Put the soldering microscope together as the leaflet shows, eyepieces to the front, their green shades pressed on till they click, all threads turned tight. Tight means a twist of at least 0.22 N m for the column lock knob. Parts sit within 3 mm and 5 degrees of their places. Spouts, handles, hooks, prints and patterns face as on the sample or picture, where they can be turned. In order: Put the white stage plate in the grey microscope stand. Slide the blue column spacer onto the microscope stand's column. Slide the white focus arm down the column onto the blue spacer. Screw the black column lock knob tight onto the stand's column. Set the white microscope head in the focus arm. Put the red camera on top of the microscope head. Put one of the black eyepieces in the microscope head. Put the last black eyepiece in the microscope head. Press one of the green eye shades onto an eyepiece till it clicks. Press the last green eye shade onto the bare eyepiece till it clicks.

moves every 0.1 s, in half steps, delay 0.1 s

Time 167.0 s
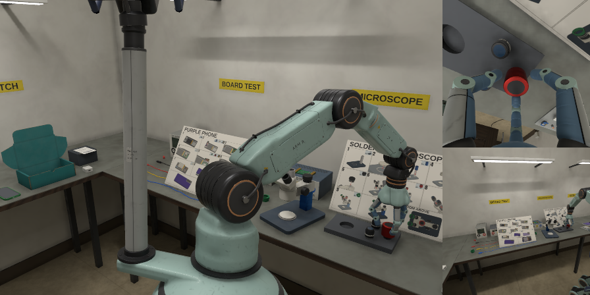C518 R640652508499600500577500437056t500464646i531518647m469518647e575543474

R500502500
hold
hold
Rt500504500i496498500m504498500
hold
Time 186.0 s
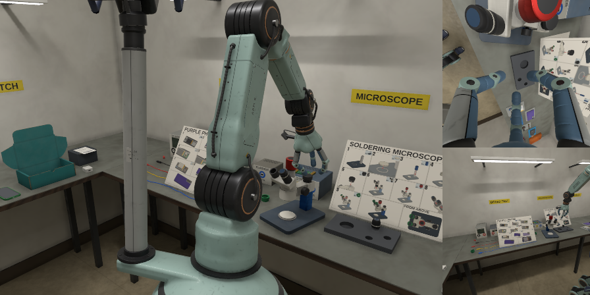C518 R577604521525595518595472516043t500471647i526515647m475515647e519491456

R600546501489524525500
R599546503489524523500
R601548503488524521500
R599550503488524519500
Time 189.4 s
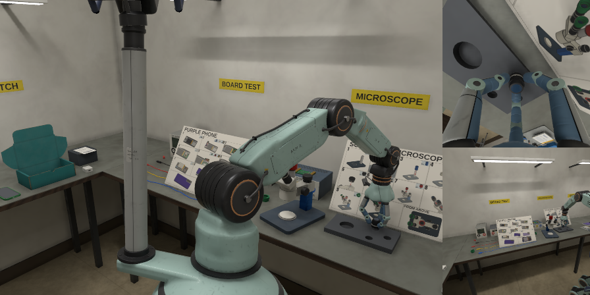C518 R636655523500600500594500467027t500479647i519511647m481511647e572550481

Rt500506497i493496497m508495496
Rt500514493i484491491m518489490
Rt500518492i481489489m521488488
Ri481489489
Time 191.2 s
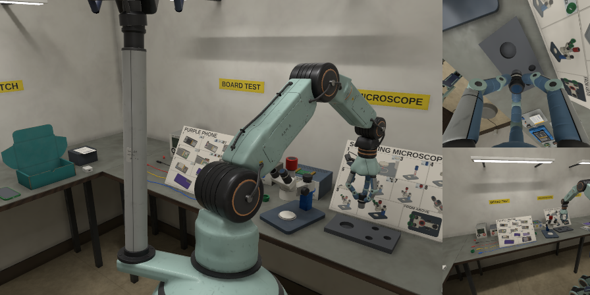C518 R616627524501600500599499489023t500482646i516510646m483511647e554519477

R408440508498470502500i474486483
R408444510500470500500
R408444510503470495500
R410444511506470490500
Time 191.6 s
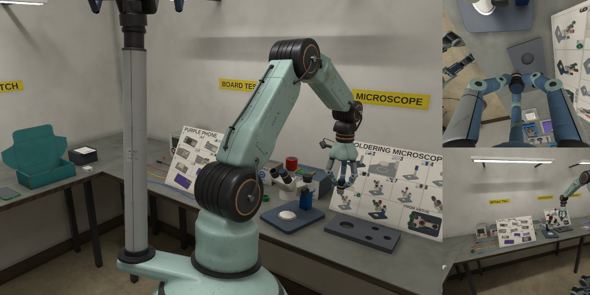C518 R599616525501600500600499508023t500482646i516510646m483511647e543509474

R414444510509472484500
R417444512510474479500t500518491i477487486m524484485
R419446515510474479500t500515493i481490489m520487488
R419448515509474477500
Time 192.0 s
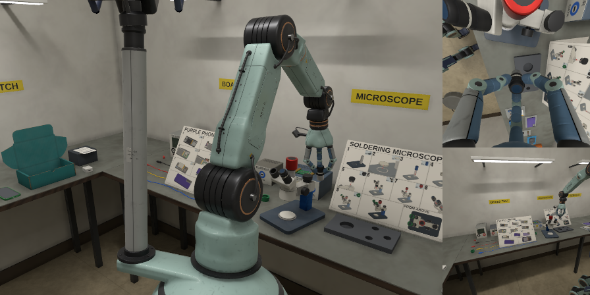C518 R580604528513599508595486528023t500482646i516510646m483511647e526496465

R416452518507474476500
R412458519507474476500
R409470524507474476500
R409486524505474476500t500516492i480489488m521486487
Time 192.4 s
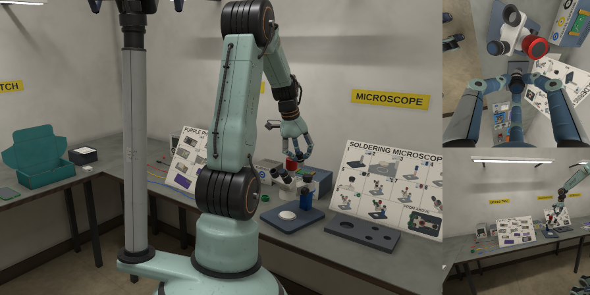C518 R562593531528594518583467545023t500482646i517510646m482511647e512489453

R407504526505476474500t500515493i481490489m520487488
R412520527505478474500
R433538529504482479500
R461548527502486483500
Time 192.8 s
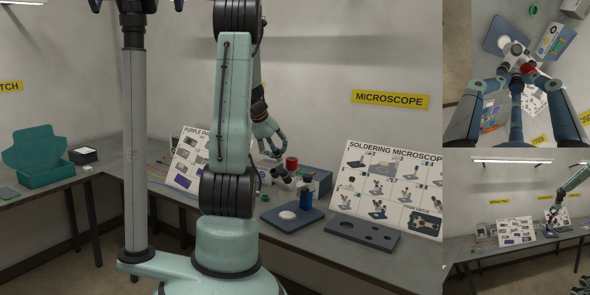C518 R543593537542587528566450556023t500482646i517510646m482511647e507488450

R484542520502492489500
R500528510
R505512503
hold
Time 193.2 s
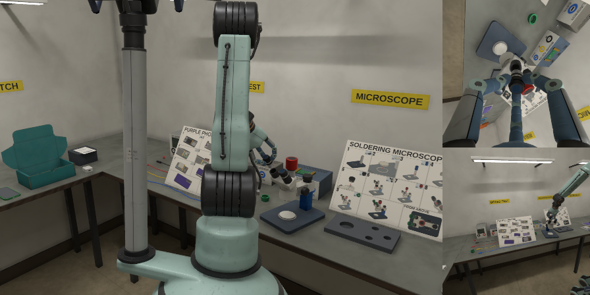C518 R538602541547582531558444560023t500482646i517510646m482511647e507490458

R500500500
hold
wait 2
R505510503
R508520507
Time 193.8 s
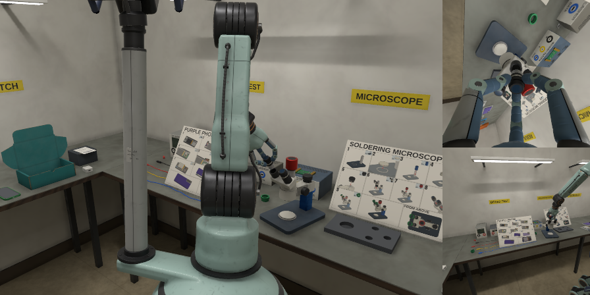C518 R538602541547582532558444560023t500482646i517510646m482511647e507491459

R510524508
R512522508502500500500
R512524508
R512524508
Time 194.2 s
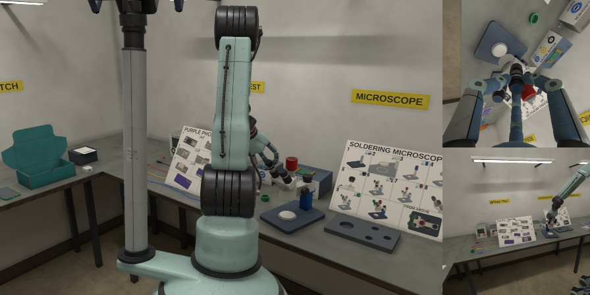C518 R540607543547582532558444559023t500482646i517510646m482511647e508492463

R512520508
R510512506
R505506503
Rt500516492i480490488m521486487
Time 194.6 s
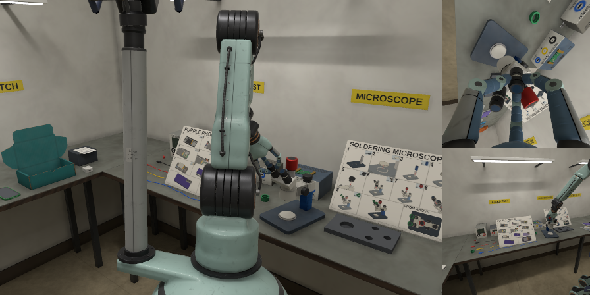C518 R543611544547582532558444559023t500482647i517510646m482510647e509494467

Rt500518491i477488486m523485485
Rt500520490i475487484m526484483
Rt500516492i480489488m521487488
Rt500506498i493496497m507495497
Rt500499500i501501500m499500500
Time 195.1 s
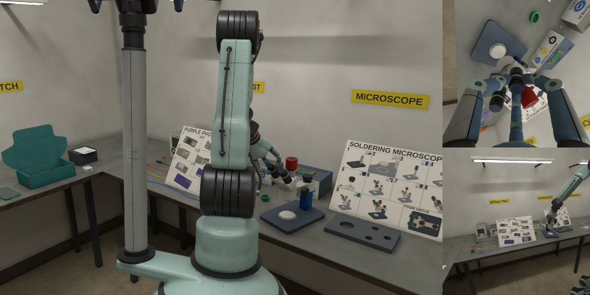C518 R543611544547582532558444559023t500482646i517509646m482510647e509494467

Rt500497500i503502500m497502500
Rt500495500i504503500m496502500
Rt500491500i507504500m493504500
Ri505503500m495503500
Rt500496500m498501500
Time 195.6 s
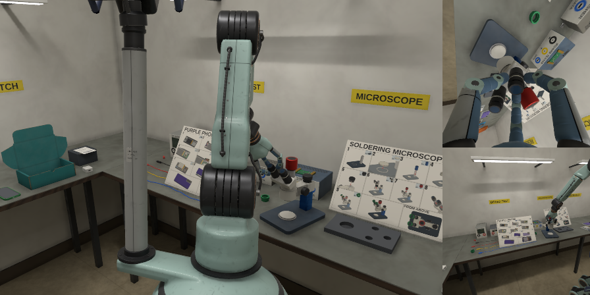C518 R543611545547582532558444559037t500474647i522513646m477514647e509494467

hold
hold
R493490495t500495500i505503500m495503500
R488478490
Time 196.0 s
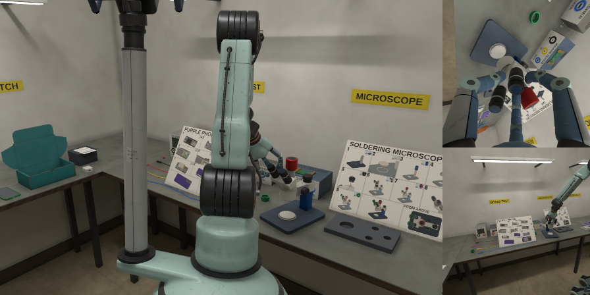C518 R543611544547582532558444559041t500471647i524514646m476514647e509494467

R484464481500502502500
R483454469501506506500
R501454447503514512500
R523460425506522517500
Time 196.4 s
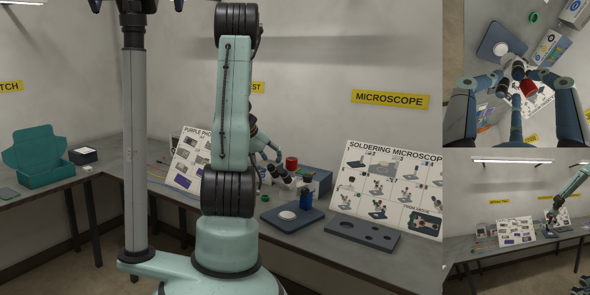C518 R539603539546583531561445557051t500466647i529517646m471517647e507491459

R545476417505528522500
R558490420505528522500
R557498432504526518500
R550500446503522514500
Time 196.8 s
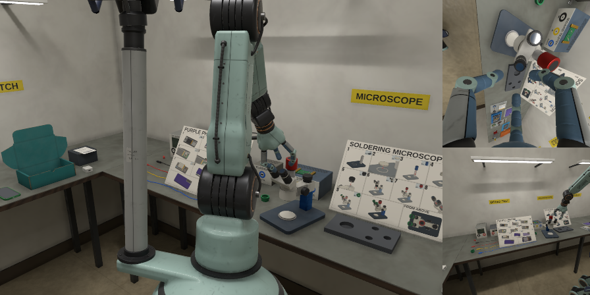C518 R550598522538588527578453541052t500466647i529517646m471517647e507486443

R535502464500514508500
R524502476499506504500
R512500489
hold
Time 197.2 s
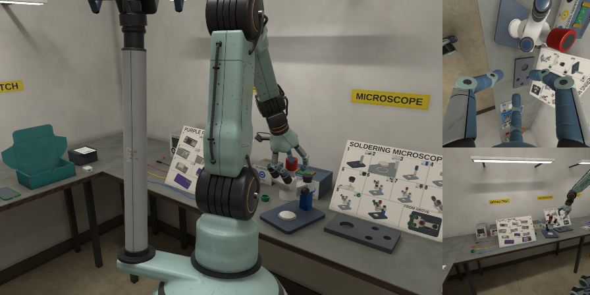C518 R556599515535590525584458534052t500466647i529517646m471517647e506486440

hold
hold
hold
hold
B501502500
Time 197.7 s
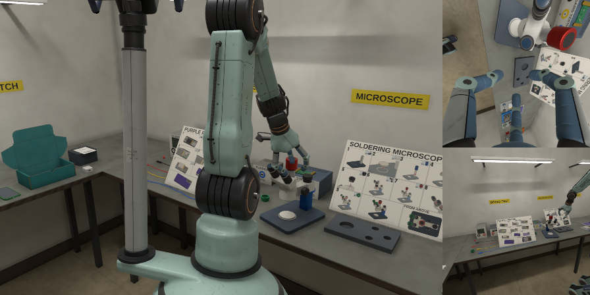C518 R557599515535590524584458534052t500466647i529517646m471517647e506486439

B503504500
B505507500
B507511500
B509514500
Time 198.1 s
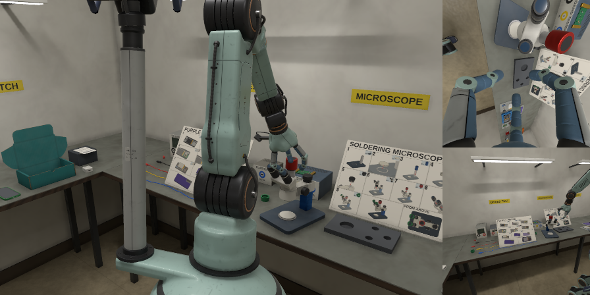C518 R555599517535590524584458534052t500466647i529517646m471517647e505486441

B511516500
B512519500
B514522501
B516525501
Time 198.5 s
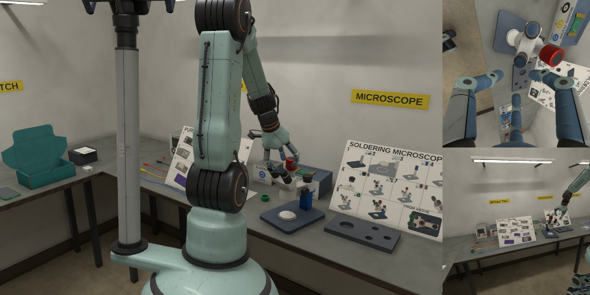C518 R550599524535590524584458534052t500466647i529517646m471517647e500486448

B518527500
B519529500
B520531500
B522533501
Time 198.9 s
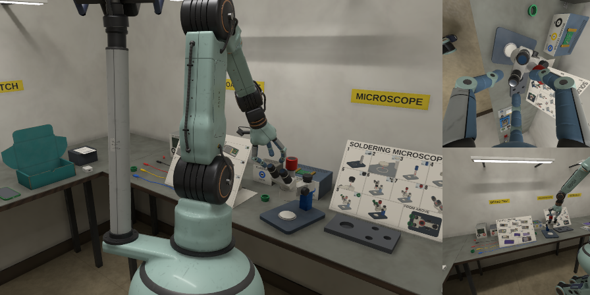C518 R541599535535590525584458534052t500466647i529517646m471517647e491486459

B523534501
B523536501
B524537500
B525538500
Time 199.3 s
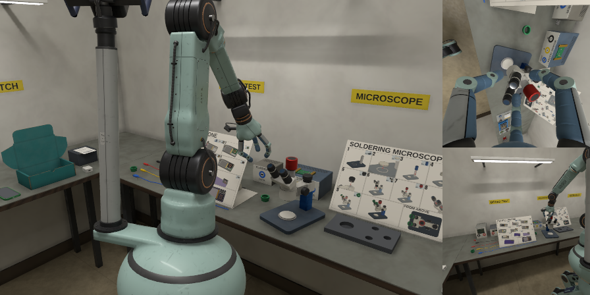C518 R529599550535590525584458534052t500466647i529517646m471517647e481486473

B526539500
B526539501
B526539501
B526540501
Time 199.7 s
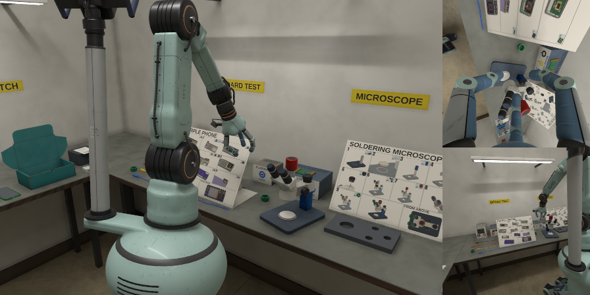C518 R517599566535590525584458534052t500466647i529517646m471517647e468486489

B526540500
B525539500
B525538500
B524537501
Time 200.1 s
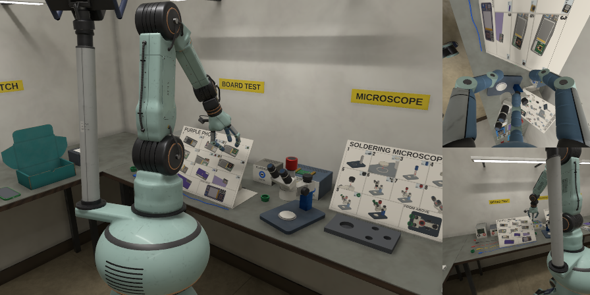C518 R504599582535590525584458535052t500466647i529517646m471517647e456486505

B524536501
B523534500
B522533500
B520531501
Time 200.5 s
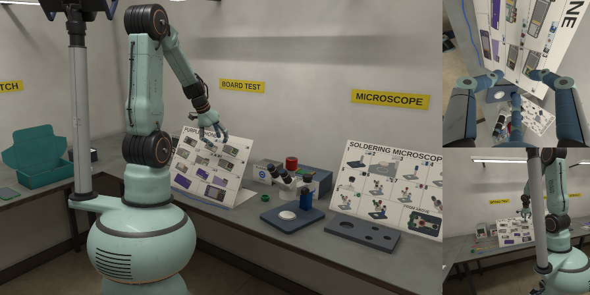C518 R493599597535590525584458535052t500466647i529517646m471517647e444486520

B519530501
B518527500
B516525500
B515523500
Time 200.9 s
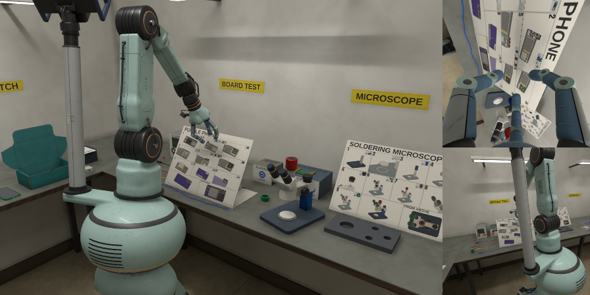C518 R484599609535590525584458535052t500466647i529517646m471517647e435486532

B513520500
B511517500
B509514501
B507511501
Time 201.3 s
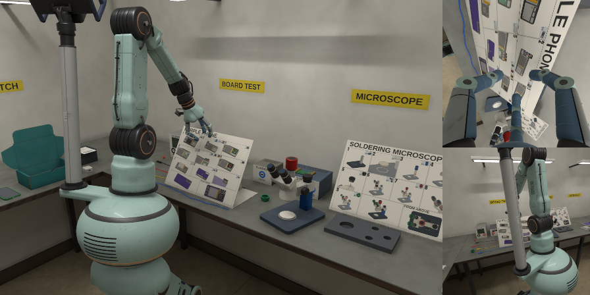C518 R477599617535590525584458535052t500466647i529517646m471517647e428486540

B505508500
B503505500
hold
hold
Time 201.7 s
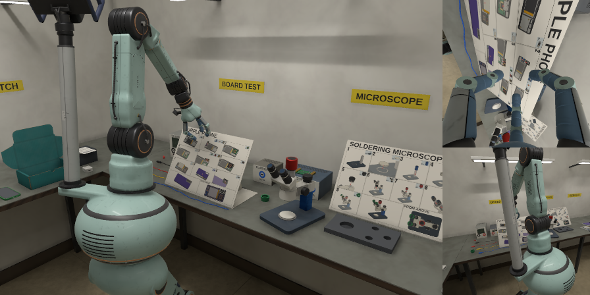C518 R475599620535590525584458535052t500466647i529517646m471517647e425486544

hold
R511502494
R523506485500502502500
R545510470497506507500
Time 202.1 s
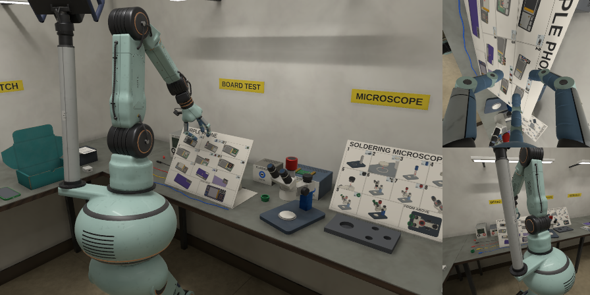C518 R477599619535590525584458535052t500466647i529517646m471517647e425486544

R562512454496510511500
R573512441496516517500
R577510432496522519500
R576506426494526520500
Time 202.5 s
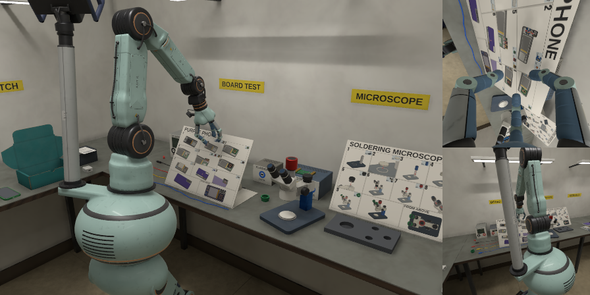C518 R492602606526595519592470525052t500466647i529517646m471517647e429487547

R571504423494526520500
R573502423494526520500
R576504424492528518500
R582510433490528519500
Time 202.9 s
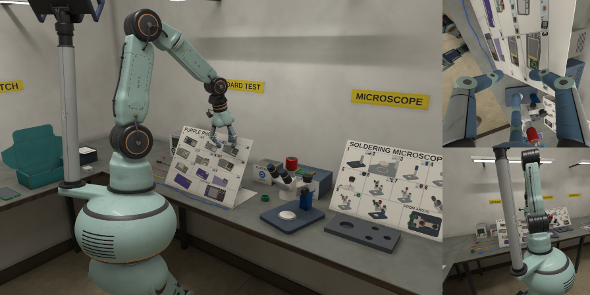C518 R506602592515598512598483510052t500466647i529517646m471517647e435488550

R588516444490526519500
R592524453489528517500
R594530463489528515500
R595540473492526510500
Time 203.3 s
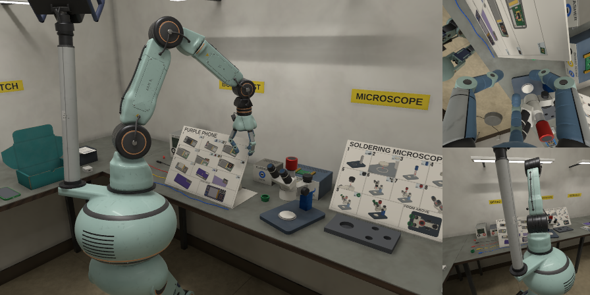C518 R525606580503600503599497490052t500466647i529517646m471517647e452493555

R590548482495526503500
R583560494498528500500
R571572505500528498500
R551586520500526498500
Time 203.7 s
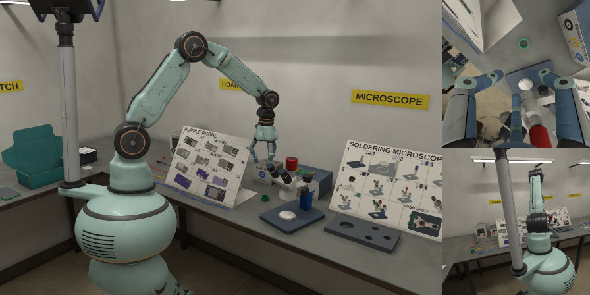C518 R544618577499600500595501470052t500466647i529517646m471517647e473505558

R530592532500526498500
R507594541501526496500
R489590543501526496500
R482576539500518498500
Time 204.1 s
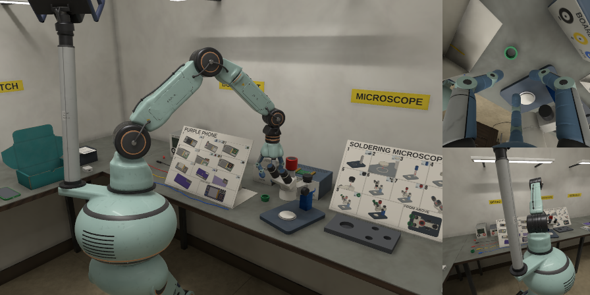C518 R549638584499600500588500452052t500466647i529517646m471517647e485518563

R482562532500512500500
R486544521
R490526510502502498500
R495512505
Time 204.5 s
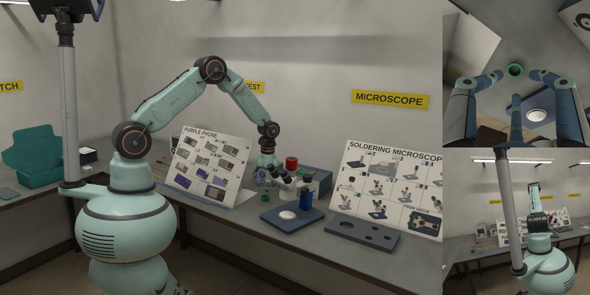C518 R546650590500600500583500445052t500466647i529517646m471517647e488526569

hold
hold
hold
hold
R500510500
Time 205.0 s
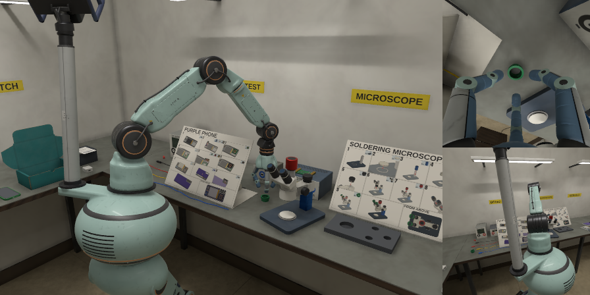C518 R545651590500600500583500445052t500466647i529517646m471517647e488526570

R500524500
R498540500500500502500
R498548500
R500540500
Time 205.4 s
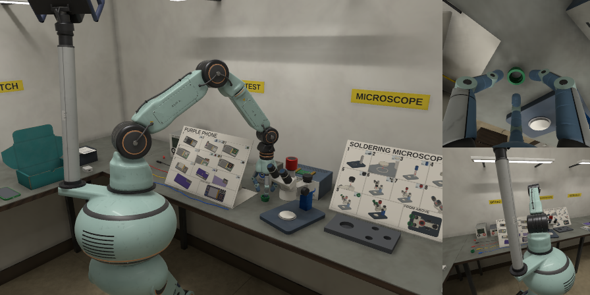C518 R545658590499600500583501444052t500466647i529517646m471517647e491531571

R500526500
R498512500
hold
R500500500
